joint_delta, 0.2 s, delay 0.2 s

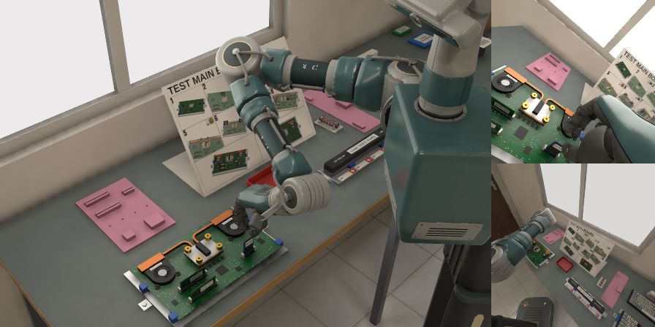R joints 88 23 -119 137 52 -116 163, 360 -94 923, 12 -11 -99, 70 -70 16, 12, tips 15 33 124, 24 61 125, 7 61 126, -10 41 66, -21 39 59. Torso joints 728. Base. Camera 325 781 1802, 4 -78 -63, -100 -5 0

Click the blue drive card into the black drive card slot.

R534488512510546502509501t500500500i500500500m499499500r500500500l500500499 T497 B500500500
